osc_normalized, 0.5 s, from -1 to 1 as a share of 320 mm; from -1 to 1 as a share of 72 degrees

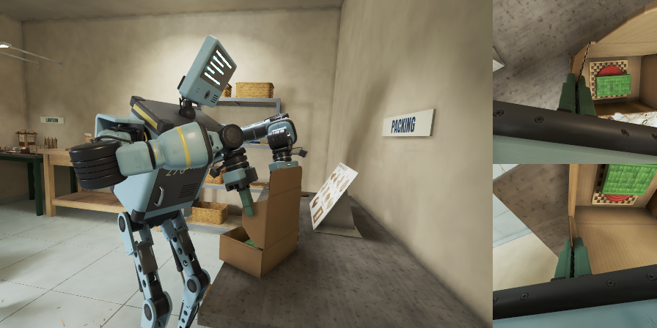R 552 -139 185, 35 11 -93, -28 96 1, 2. L 555 102 187, 35 -10 -93, -28 -96 0, 2. Base. Camera 903 -655 391, -58 80 -12, 81 59 5

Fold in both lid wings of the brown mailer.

[-0.064, 0.045, -0.039, 0.016, -0.142, -0.278, 1.00, -0.065, -0.044, -0.035, -0.026, -0.150, 0.279, 1.00, 0.000, 0.000, 0.000]
